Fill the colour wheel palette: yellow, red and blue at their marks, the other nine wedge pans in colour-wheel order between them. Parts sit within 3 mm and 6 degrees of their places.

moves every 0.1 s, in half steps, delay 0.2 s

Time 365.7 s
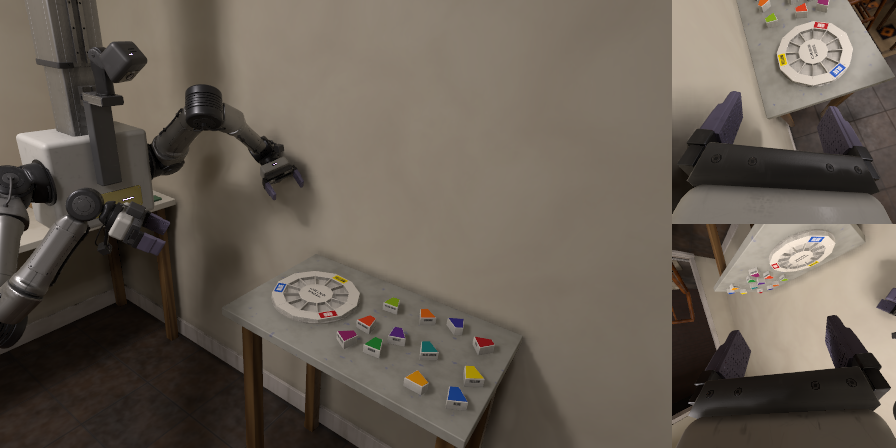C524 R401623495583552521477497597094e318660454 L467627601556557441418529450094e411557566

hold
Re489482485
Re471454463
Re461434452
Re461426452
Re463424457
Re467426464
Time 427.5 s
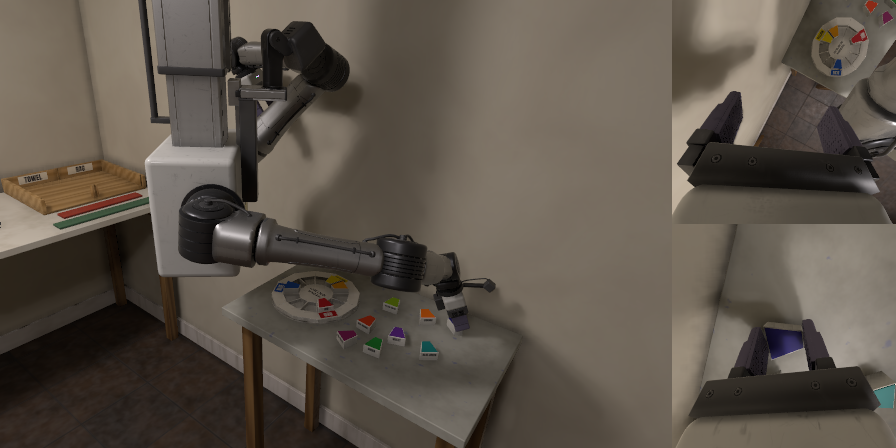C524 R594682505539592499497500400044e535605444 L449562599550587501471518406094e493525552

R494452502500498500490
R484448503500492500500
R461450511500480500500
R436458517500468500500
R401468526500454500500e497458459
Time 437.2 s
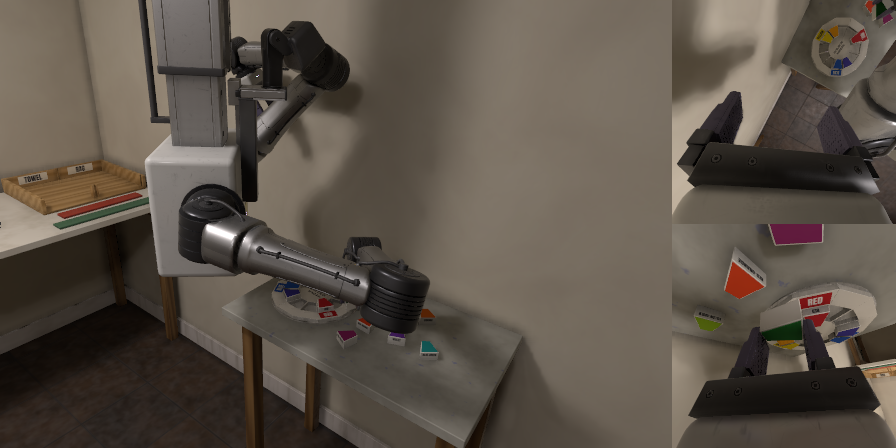C524 R515666511494593536401500484044e531607418 L449562599550587501471518406094e493525552

R448500593500584500500
R447500595500588500500e496560649
R447500595502590499500e482556657
R449504588502584499500e467552650
R452510577500574500500
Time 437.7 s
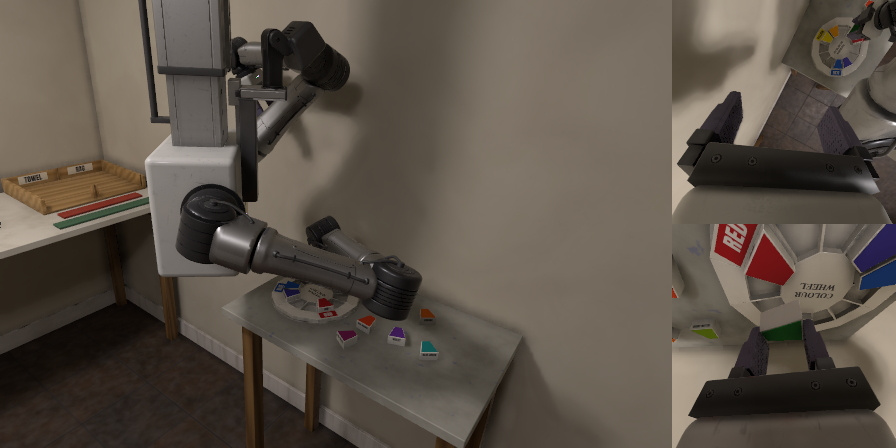C524 R501666535520593530417500555044e531622454 L449562599550587501471518406094e493525552

R461516561500560500500
R469520548500546500500e467520578
R481522532500532500500e477510552
R488518521500520500500e484510528
R492516509500510500500
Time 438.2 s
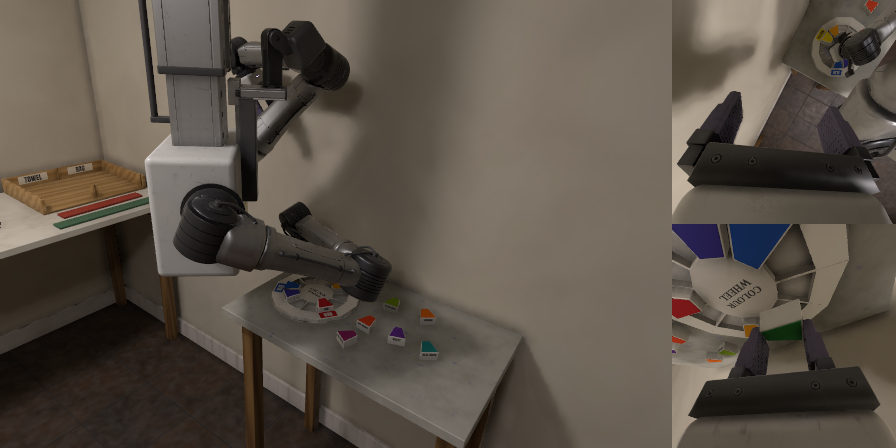C524 R491670553534593515460500592044e521631479 L449562599550587501471518406094e493525552

R497510503500504500500
hold
R500502500
hold
R500500500
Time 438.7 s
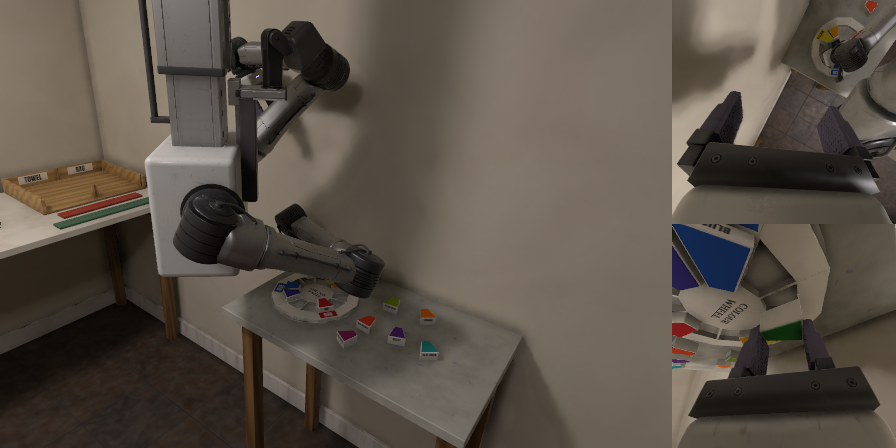C524 R489673555535593512466500594044e519632481 L449562599550587501471518406094e493525552

hold
R503508501
R503518501500502500500
R502522499
R500522500
R500520500
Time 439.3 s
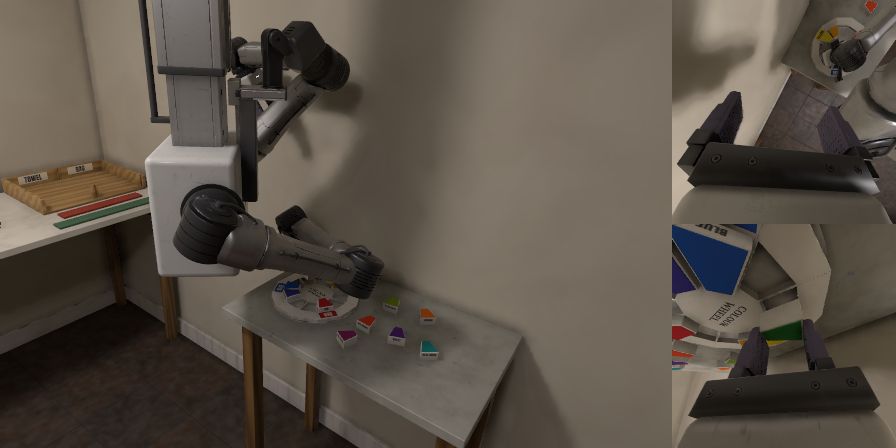C524 R490676555535593512467500594044e519634481 L449562599550587501471518406094e493525552

R500516500
R500514500
R500512500
R500508500
hold
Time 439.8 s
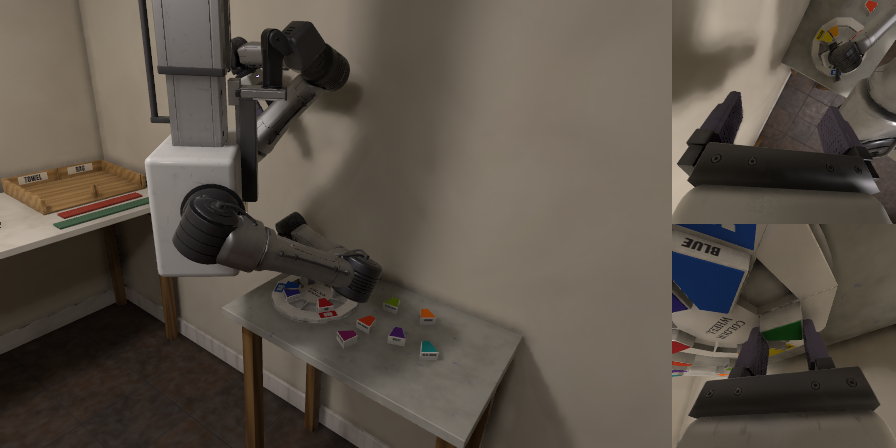C524 R490680555535593512467500594044e518636481 L449562599550587501471518406094e493525552

hold
R500502500500500500515
hold
hold
hold
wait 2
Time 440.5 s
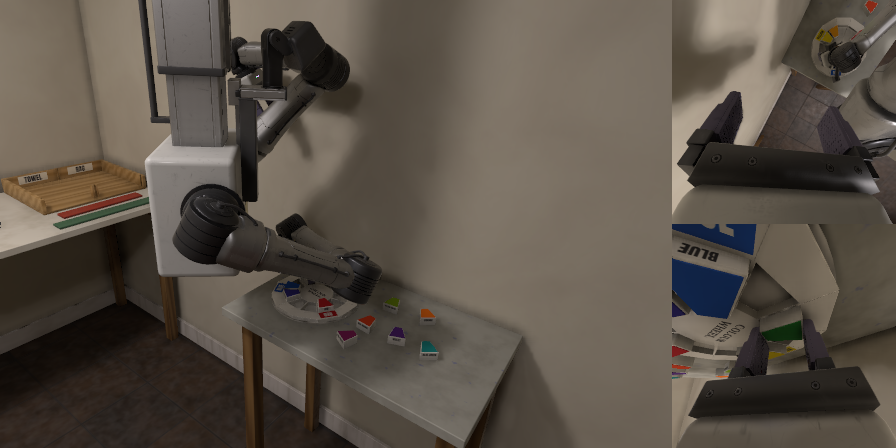C524 R490681555535593512467500594049e518636480 L449562599550587501471518406094e493525552

hold
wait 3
R500482500
R502464499
R513452496507504502500
R528450489513510506500
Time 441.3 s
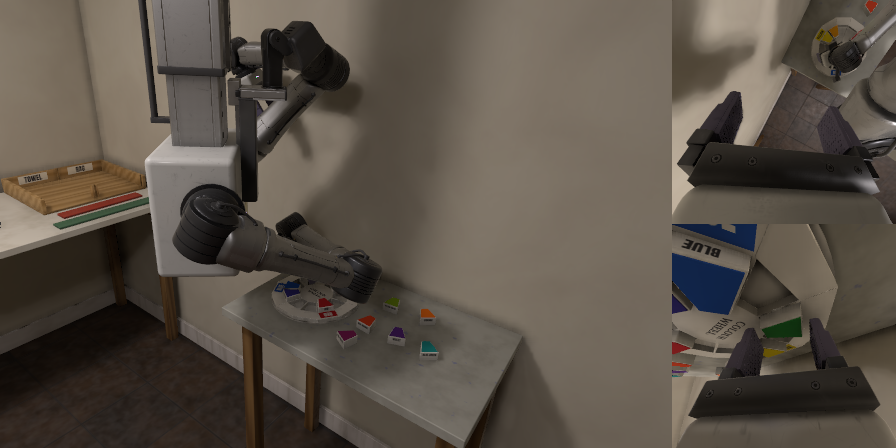C524 R490677555535593512467500594059e519634481 L449562599550587501471518406094e493525552

R551454477518516511500
R574462469523524513500
R597478462523532513500
R607494454520538515500
R614502450509542514500
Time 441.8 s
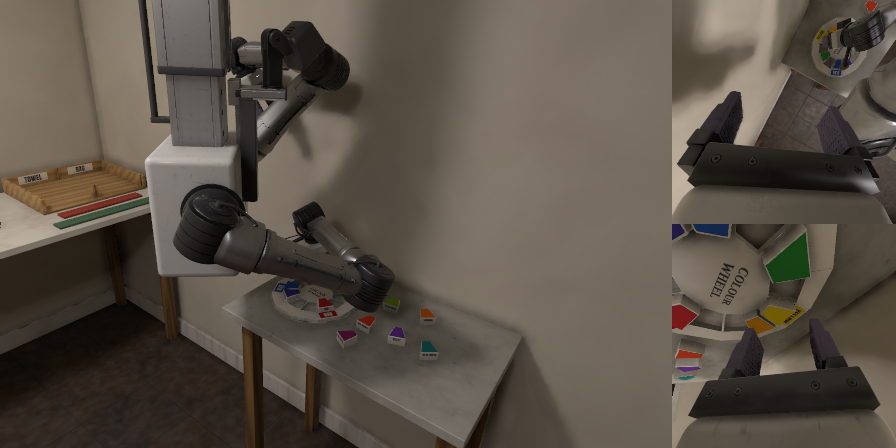C524 R506667548529593523486481597059e525633464 L449562599550587501471518406094e493525552

R615506447499546511500
R615510447489548506500e510484465
R613518446479548501500
R601520450473544494500
R585522457472536492500
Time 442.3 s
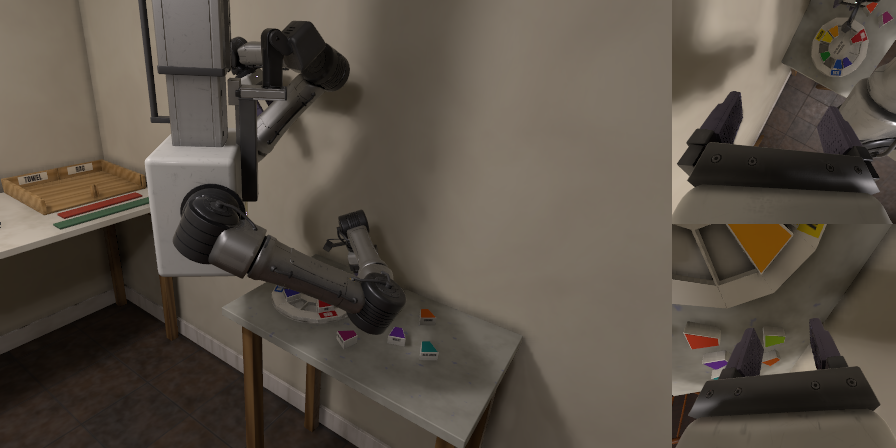C524 R536669534529596507528484595059e528632450 L449562599550587501471518406094e493525552

R561520469476528491500
R541518478480520492500
R522514489488510496500
R511508494495504497500
hold
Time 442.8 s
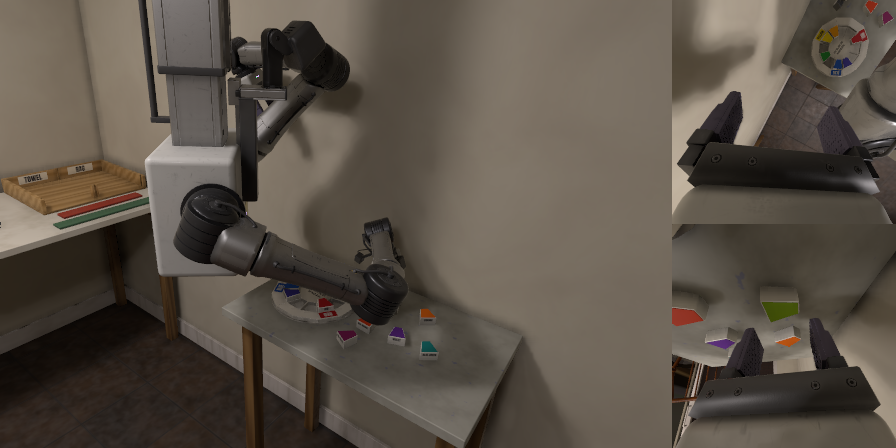C524 R552674527533593482550500587059e528629454 L449562599550587501471518406094e493525552

R500502500
hold
hold
R500516500
R500530500
R498534501
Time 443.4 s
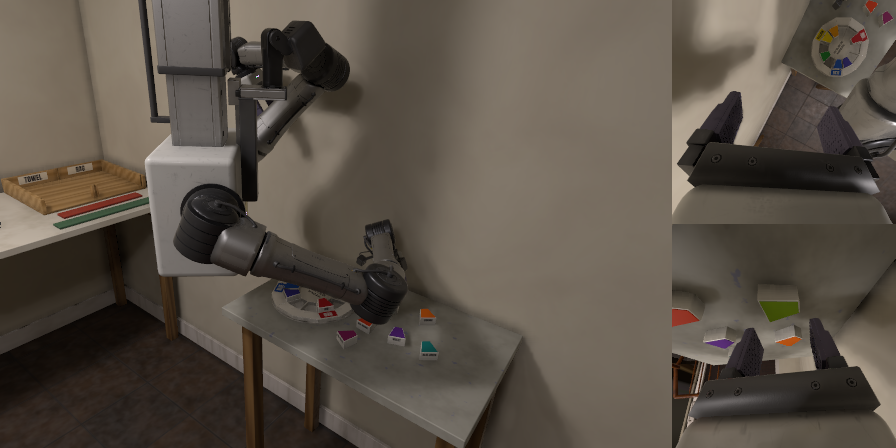C524 R552675526534592481550500587059e528630454 L449562599550587501471518406094e493525552

R500528500500502500479
R500520500
R500512500
R500506500
hold
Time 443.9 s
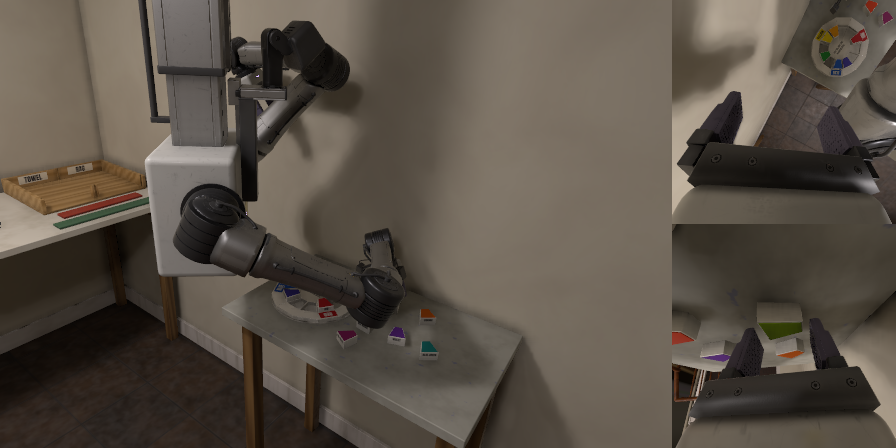C524 R552682527533592480551500586056e527633455 L449562599550587501471518406094e493525552

hold
R500484500500500500490
R500466500500498500490
R498452501500496500490
R495448504500490500500
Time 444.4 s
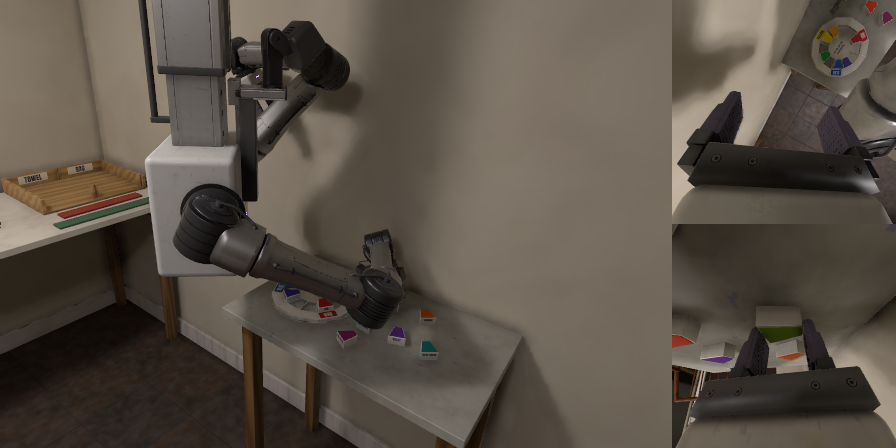C524 R552680527533592481551500586044e527631454 L449562599550587501471518406094e493525552

R489450510500476500500
R480458515500458500500
R469468521499438498500
R462478525500424500500
R457488529500418500500
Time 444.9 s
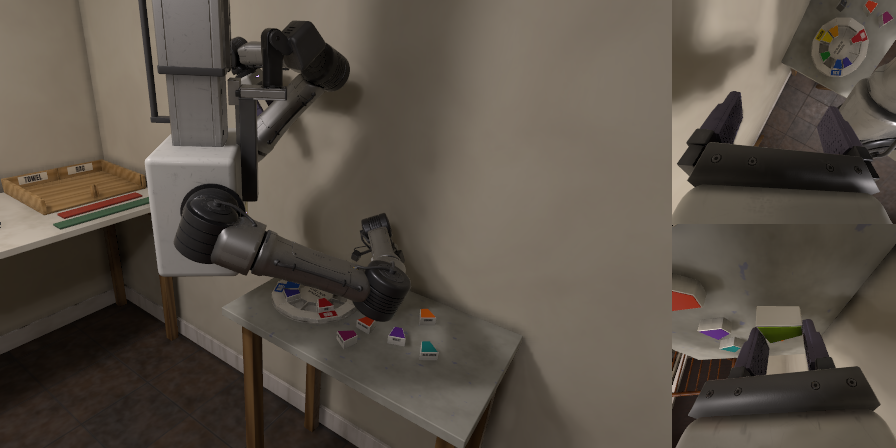C524 R549668529537592489528500596044e530625452 L449562599550587501471518406094e493525552

R455498530500416500500
R452500528500416500500
R452500528501416502500e506480487
R452500528500416500500
R452500528500416500500
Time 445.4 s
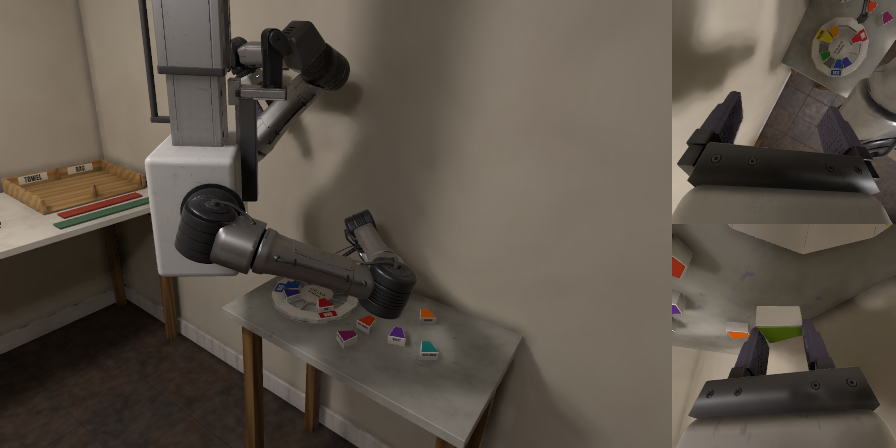C524 R537666536535592518454500589044e532620447 L449562599550587501471518406094e493525552

R450500527500416500500
R449498525500416500500
R451498524500414500500
R449500525501414502500
R449500523501416502500
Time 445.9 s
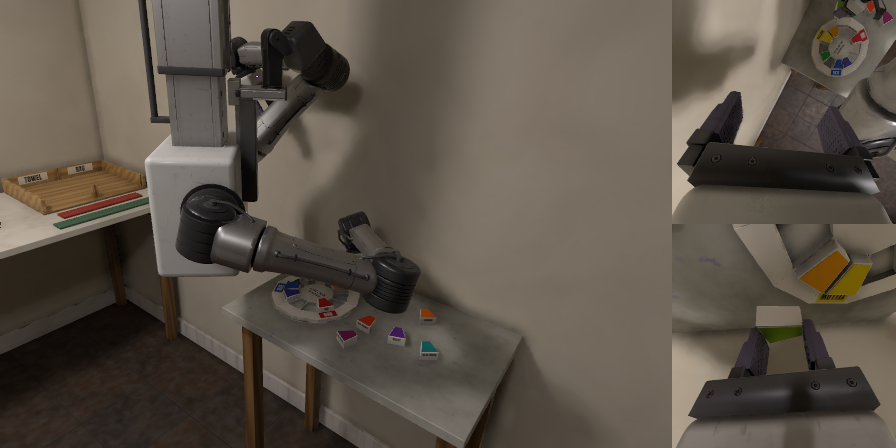C524 R523666543512592537405500530044e533616447 L449562599550587501471518406094e493525552

R451500523500416500500
R450500521499416498500
R450500521500416500500
R449500519500414500500
R451500518500416500500
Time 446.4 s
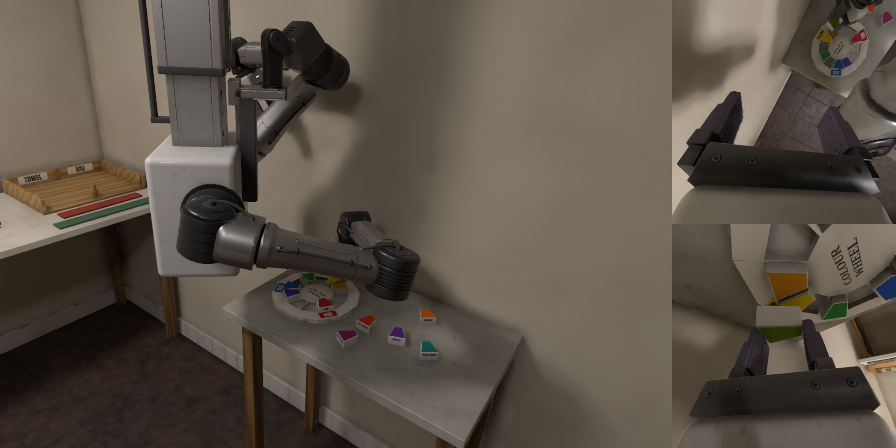C524 R510666549482592534411500454044e533614455 L449562599550587501471518406094e493525552

R455504517500422500500
R461512515500430500500
R470518510500444500500
R477520507502458499500
R485520505502472499500
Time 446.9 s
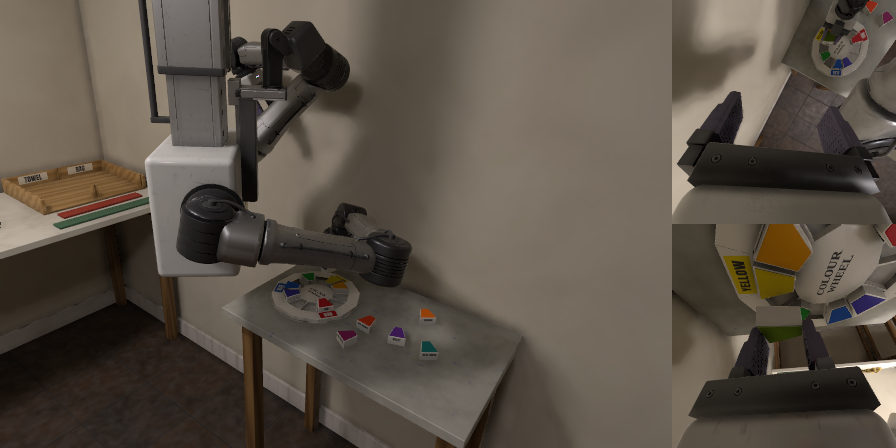C524 R498668554464592514463500407044e530615469 L449562599550587501471518406094e493525552

R491520503500484500500
R496514501500492500500
R500508500500496500500
R500504500
hold
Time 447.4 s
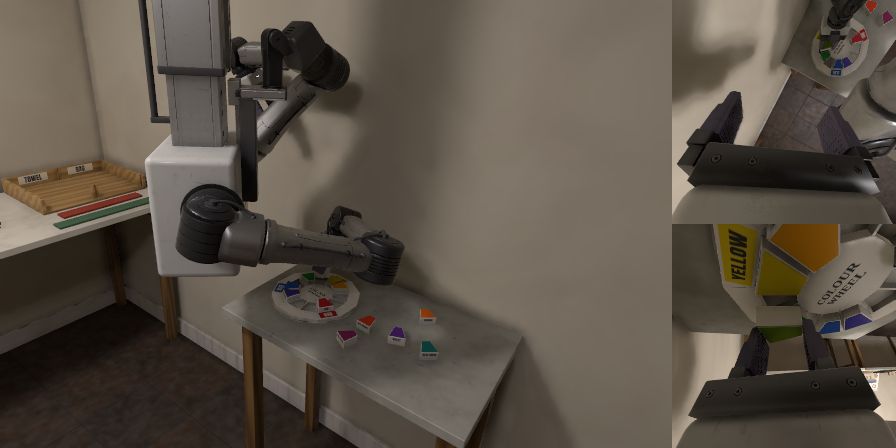C524 R495672555461592508481500402044e529618472 L449562599550587501471518406094e493525552

hold
hold
R503508501
R503518501
R500524500
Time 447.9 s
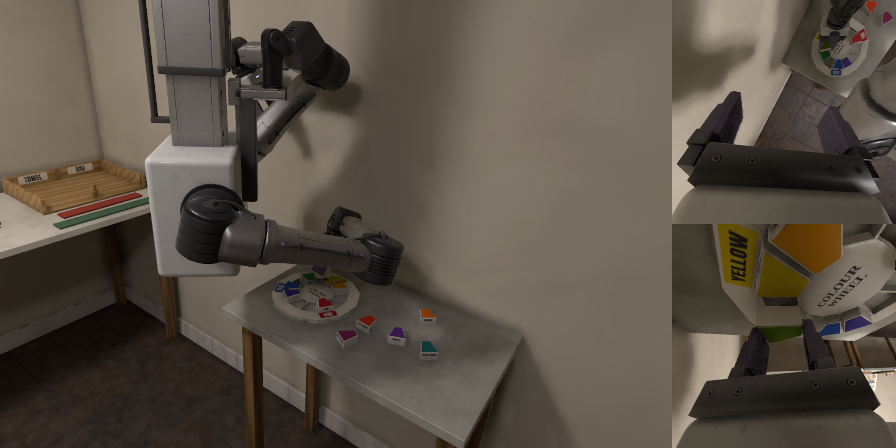C524 R495673555461592507482500402044e529618472 L449562599550587501471518406094e493525552

R500522500
R500520500
R500516500
R500514500
R500512500
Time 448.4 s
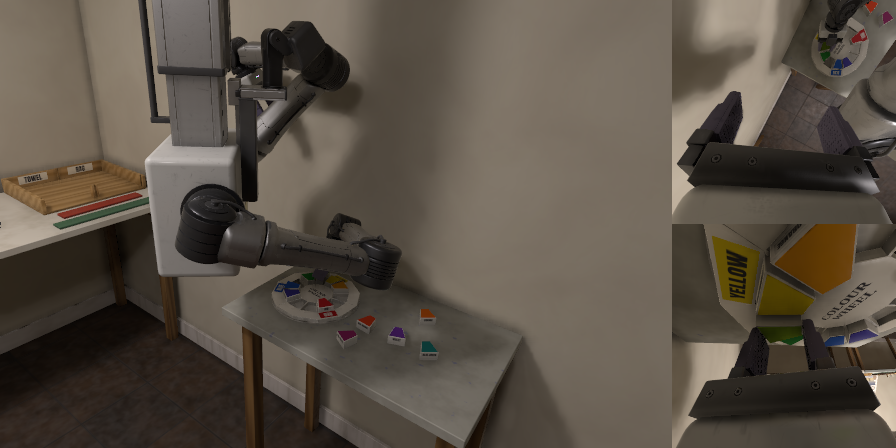C524 R495679555461592507482500402044e527621472 L449562599550587501471518406094e493525552

hold
hold
hold
R502502499500500500515
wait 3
R500500500
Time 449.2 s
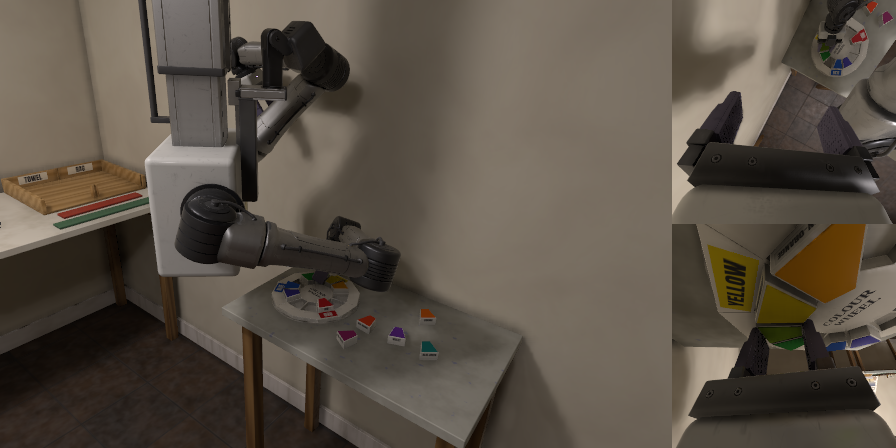C524 R495681555461592507482500402045e527622473 L449562599550587501471518406094e493525552

hold
hold
hold
R500484500
R502466499499500498500
R511452490503500491500
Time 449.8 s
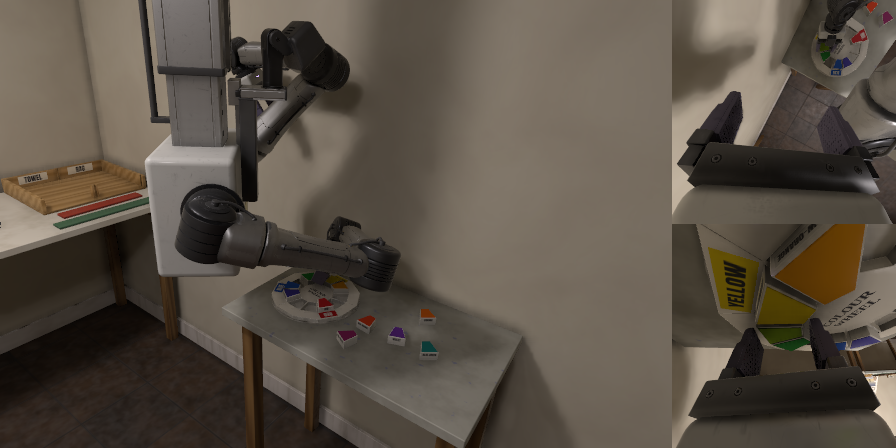C524 R495680555461592507482500402059e527622472 L449562599550587501471518406094e493525552

R524450475507502483500
R543456457510504472500
R560464438512506460500
R576480423513506451500
R584494409510506448500
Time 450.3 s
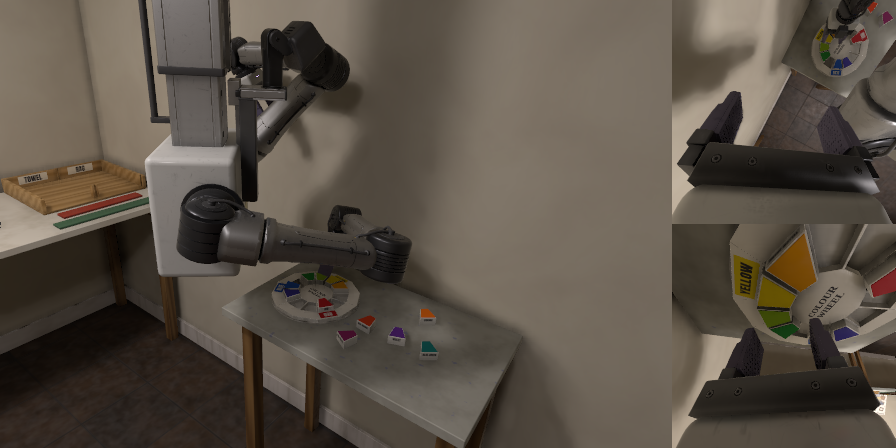C524 R504668546482597515480511403059e533609462 L449562599550587501471518406094e493525552

R586500404505506452500
R588500404501506458500e504458410
R586502402494506464500e498464418
R585504400488506470500
R583510399482506477500
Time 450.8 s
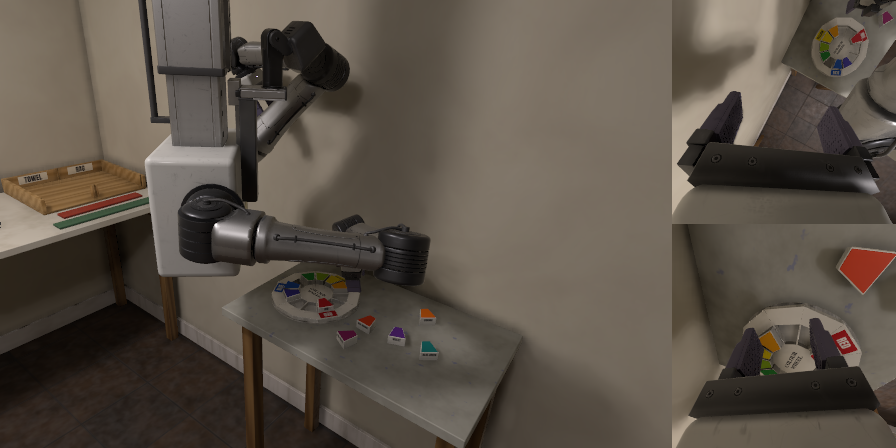C524 R527667521524595519482523404059e536598437 L449562599550587501471518406094e493525552

R581516402478506484500
R572522411475506489500
R559524424477506493500
R543520444480504498500
R527518462485504501500
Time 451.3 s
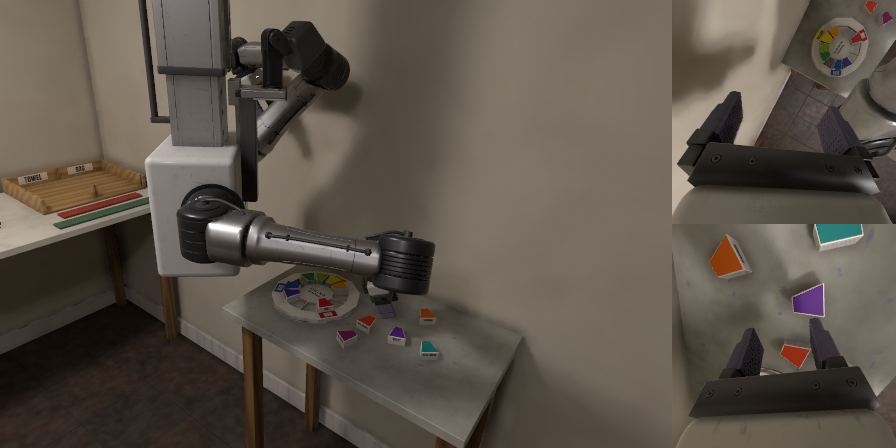C524 R547672497538593499480508402059e533594423 L449562599550587501471518406094e493525552

R517514480492502501500
R508510491496500499500
hold
hold
hold
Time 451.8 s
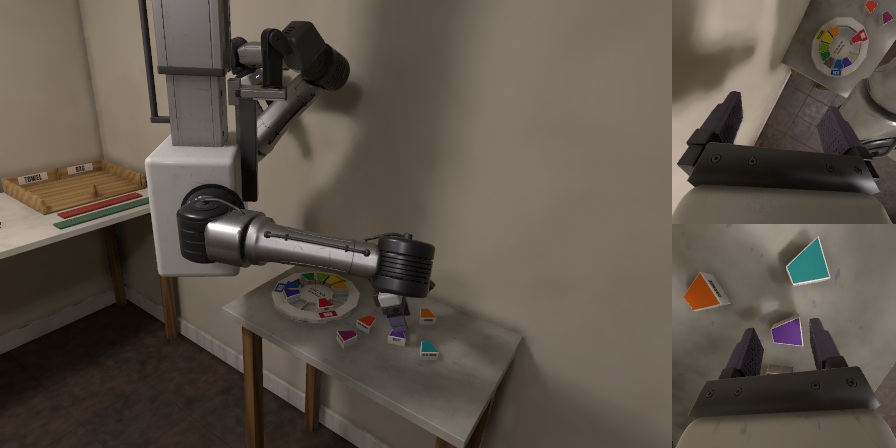C524 R551675491538592492479500402059e533595422 L449562599550587501471518406094e493525552

R501516497
R503530495
R501534497
R500530500500500500479
R500520500
R500512500
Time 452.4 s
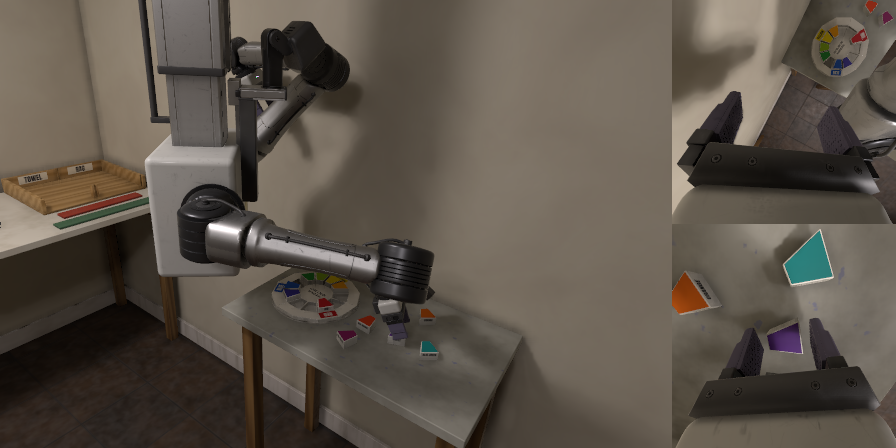C524 R552681491538592492479500402059e533599423 L449562599550587501471518406094e493525552

R500506500
hold
hold
hold
hold
